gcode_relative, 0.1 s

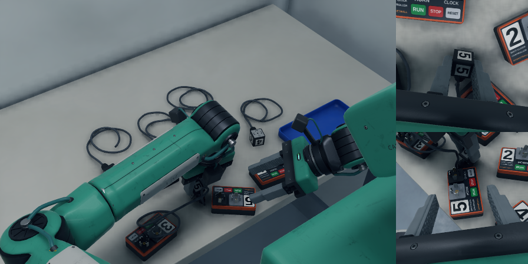R 464 -155 70, 51 64 -57, 79 -62 0, 66. L 553 -73 34, 22 -1 -97, -8 -100 -1, 26. Camera -92 432 959, 57 -45 -69, -59 -81 3

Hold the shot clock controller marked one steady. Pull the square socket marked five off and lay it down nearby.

T2 G91 G1 X-0.1 Y1.4 Z1.8 A-1.6 B1.0 C-0.5 S0.0
